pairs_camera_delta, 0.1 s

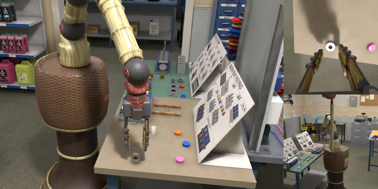R -20 176 1016, -2 90 44, 100 -2 9, 47. Base. Camera 1498, 2 -90 -43

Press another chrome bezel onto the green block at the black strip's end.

position x=-1 y=+16 z=+9 grip=+1
